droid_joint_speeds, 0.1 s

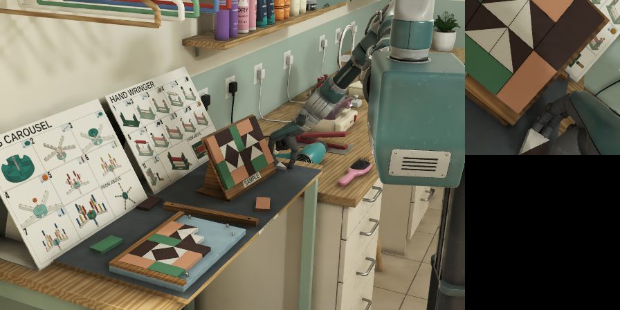R joints 37 106 -91 90 9 4 98, 297 -628 907, 2 1 -100, 94 -35 1, 31, tips 15 16 124, 25 62 126, 7 62 125, -10 40 61, -21 40 55. Torso joints 788. Base. Camera 245 1249 1609, 10 -93 -34, -99 -11 1

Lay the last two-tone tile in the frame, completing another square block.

[-0.55, 0.28, 0.53, 0.18, 0.00, 0.09, 0.16, 0.83, 0.000, 0.000, 0.000, 0.000, 0.000, 0.000, 0.000, 0.000, 0.000, 0.001, 0.005, -0.012, -0.005, -0.002, -0.014, 0.000, 0.000, 0.000, 0.00]
